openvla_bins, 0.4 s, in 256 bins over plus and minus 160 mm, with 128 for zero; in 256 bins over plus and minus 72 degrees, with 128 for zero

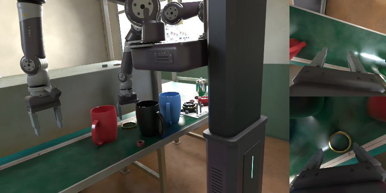R -85 105 1145, 9 96 25, -93 17 -31, 94. L -335 110 719, 10 96 25, -70 25 -67, 66. Base. Camera 1197, -9 -96 -25

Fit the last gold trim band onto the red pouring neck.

124 154 130 129 128 127 255 128 128 128 128 128 128 179 128 128 128
